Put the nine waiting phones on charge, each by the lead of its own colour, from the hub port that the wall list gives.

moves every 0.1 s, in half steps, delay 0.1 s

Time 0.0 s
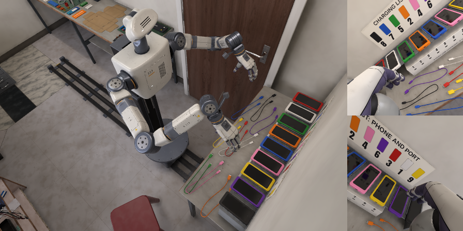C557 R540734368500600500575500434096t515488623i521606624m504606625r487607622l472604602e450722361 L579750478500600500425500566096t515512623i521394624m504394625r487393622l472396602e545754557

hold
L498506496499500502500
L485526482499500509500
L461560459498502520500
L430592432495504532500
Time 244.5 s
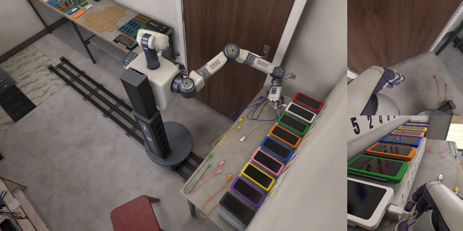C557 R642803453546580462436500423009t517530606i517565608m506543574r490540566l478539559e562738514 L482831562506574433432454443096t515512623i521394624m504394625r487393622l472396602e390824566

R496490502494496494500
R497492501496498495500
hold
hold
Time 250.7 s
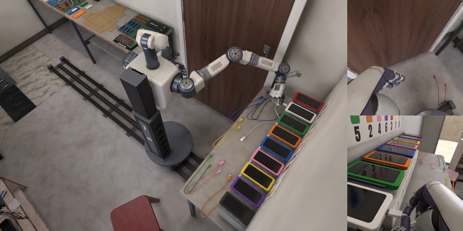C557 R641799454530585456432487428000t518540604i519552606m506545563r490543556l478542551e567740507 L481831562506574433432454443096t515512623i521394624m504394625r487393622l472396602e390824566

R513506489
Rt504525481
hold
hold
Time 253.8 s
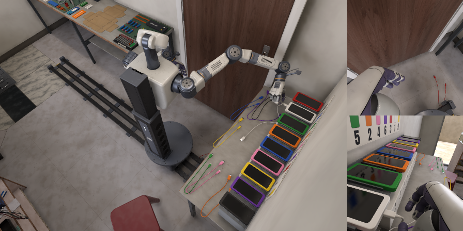C557 R641795456529585456432486428011t517529607i517566608m506543574r490540566l478539560e566737509 L482830562506574433432454443096t515512623i521394624m504394625r487393622l472396602e390823566

R498458499e500460500 L500460500e500460500
R500450500e500454500 L500450500e503456502
R500444500e500450500 L500444500e504454505
R500450500e500454500 L500450500e502456504
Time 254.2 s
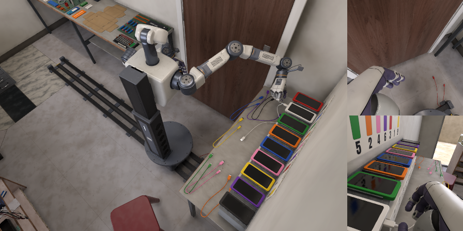C557 R641786456529585456432486428011t517529607i517566608m506543574r490540566l478539560e565728509 L482821562506574433432454443096t515512623i521394624m504394625r487393622l472396602e390814566

R500456500e500458500 L500456500e500458500
R500460500e501458498 L500458500e500458500
R500462500e501460498 L500462500e498460499
R500462500e500462500 L500462500e498460499
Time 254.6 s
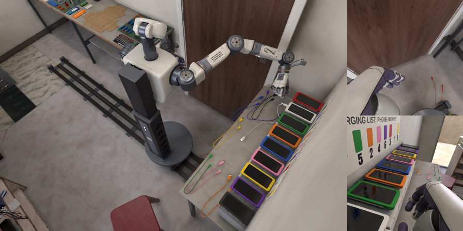C557 R641777456529585456432486428011t517529607i517566608m506543574r490540566l478539560e565719509 L482811562506574433432454443096t515512623i521394624m504394625r487393622l472396602e391805567

R500462500e500462500 L500462500e499460497
R500458500e500458500 L500458500e500458500
R500458500e501458498 L500458500e500458500
R500460500e500460500 L500460500e498458499
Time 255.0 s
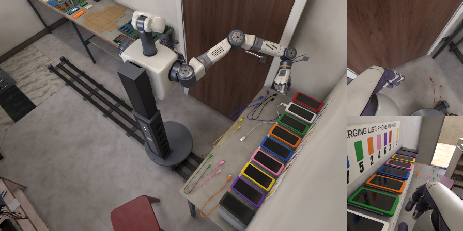C557 R641768456529585456432486428011t517529607i517566608m506543574r490540566l478539560e565710509 L482803562506574433432454443096t515512623i521394624m504394625r487393622l472396602e391797567

R500458500e500458500 L500460500e498458499
R500456500e500456500 L500456500e500456500
R500454500e500456500 L500454500e502456501
R500458500e500458500 L500458500e500456500
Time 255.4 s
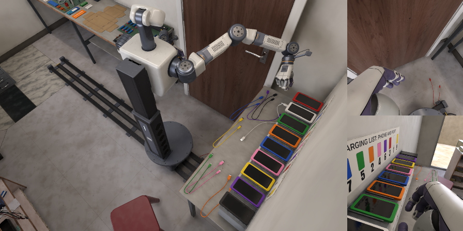C557 R641759456529585456432486428011t517529607i517566608m506543574r490540566l478539560e565701509 L482794562506574433432454443096t515512623i521394624m504394625r487393622l472396602e391788567

R500460500e501460498 L500460500e498458499
R500458500e500458500 L500458500e500458500
R500458500e500458500 L500458500e500458500
R500460500e500458500 L500458500e500458500
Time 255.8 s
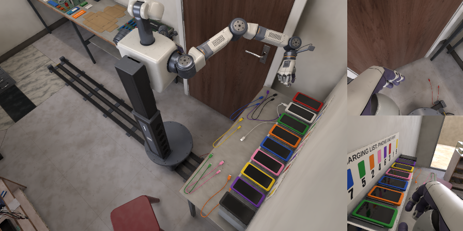C557 R641750456529585456432486428011t517529607i517566608m506543574r490540566l478539560e565693509 L482785562506574433432454443096t515512623i521394624m504394625r487393622l472396602e391779567

R500460500e501458498 L500460500e498458499
R500456500e500458500 L500456500e500458500
R500458500e500458500 L500460500e498458499
R500468500e500464500 L500466500e498460496
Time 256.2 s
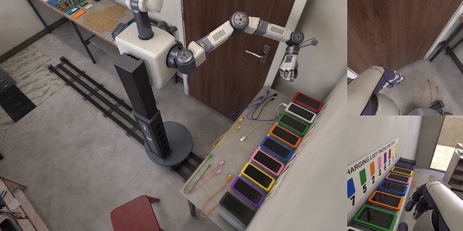C557 R641742456529585456432486428011t517529607i517566608m506543574r490540566l478539560e565684509 L482776562506574433432454443096t515512623i521394624m504394625r487393622l472396602e391770567

R500478500e503472499 L500478500e494466494
R500488500e501484498 L500488500e498480496
L500496500
hold
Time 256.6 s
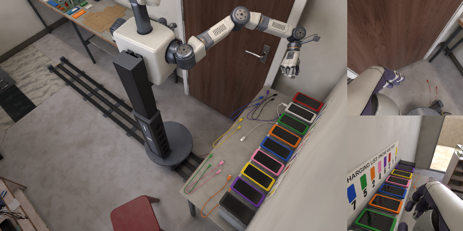C557 R641737456529585456432486428011t517529607i517566608m506543574r490540566l478539560e566678509 L482771562506574433432454443096t515512623i521394624m504394625r487393622l472396602e390763566

hold
hold
hold
R500500500498500499500
R500500496
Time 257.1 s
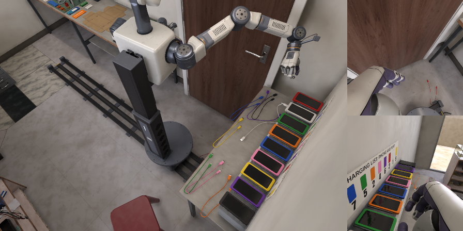C557 R641737456529585456432486428011t517529607i517566608m506543574r490540566l478539560e566678509 L482771562506574433432454443096t515512623i521394624m504394625r487393622l472396602e390764566

R501504491497500498500
R500506484495500497500
R500508477491500495500
R499508469489502496500e499530506
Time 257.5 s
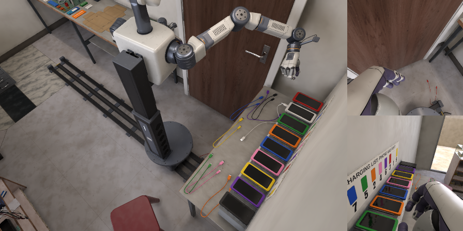C557 R641737454530583454432485428011t517529607i517566608m506543574r490540566l478539560e566679509 L482771562506574433432454443096t515512623i521394624m504394625r487393622l472396602e390764566

R498510464485500494500e495540513
R501508459484498491500e495544513
R501506454482498487500e493544512
R501502450478498485500e489552512
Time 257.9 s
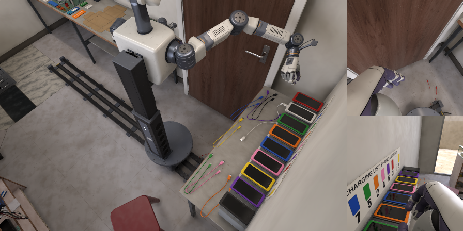C557 R641739446534577446431482430011t517529607i517566608m506543574r490540566l478539560e565686511 L482771562506574433432454443096t515512623i521394624m504394625r487393622l472396602e390763566

R500496447477496484500e489558512
R501490445475494483500e484564512
R503482446472490481500e486568508
R506472450468488479500e481578505
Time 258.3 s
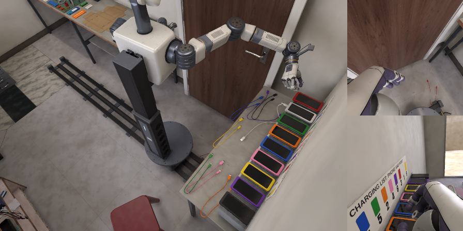C557 R641738435544563436431478431011t517529607i517566608m506543574r490540566l478539560e563698513 L482771562506574433432454443096t515512623i521394624m504394625r487393622l472396602e390764566

R508462458469484478500e477580503
R511454469468480475500e471582502
R513446482467476474500e467586497
R514438499464470475500e461592491
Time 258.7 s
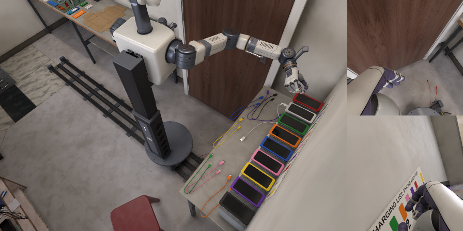C557 R644729426560540430435474429011t517529607i517566608m506543574r490540566l478539560e558714514 L482771562506574433432454443096t515512623i521394624m504394625r487393622l472396602e390764566

R516434516464464475500e455596486
R518432538465458473500e452596479
R517436558464452475500e447596472
R517446579466446476500e442594464
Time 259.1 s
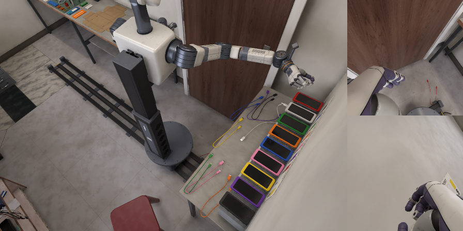C557 R648715429581510442448466422011t517529607i517566608m506543574r490540566l478539560e550733511 L482771562506574433432454443096t515512623i521394624m504394625r487393622l472396602e390764566

R513464593468442479500e441592454
R511486601471436486500e441588443
R509510604472432493500
R505534600475428499500
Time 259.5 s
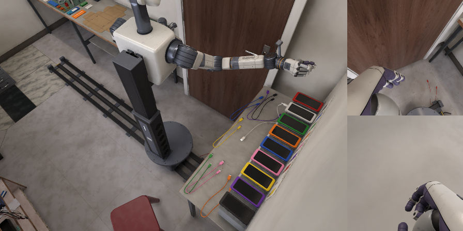C557 R652706449597488480477453415011t517529607i517566608m506543574r490540566l478539560e538751503 L482771562506574433432454443096t515512623i521394624m504394625r487393622l472396602e390764566

R498562591479426509500
R491586580483428518500
R483608571486430529500e445552395
R469624565489430540500e445542388
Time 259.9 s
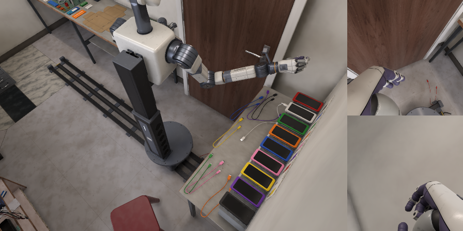C557 R651718471594494533523440423011t517529607i517566608m506543574r490540566l478539560e526766485 L482771562506574433432454443096t515512623i521394624m504394625r487393622l472396602e390764566

R452632564490430550500e447532384
R432628579491428555500e453520385
R411610610492426558500e467508400
R388580659489420559500e489500422
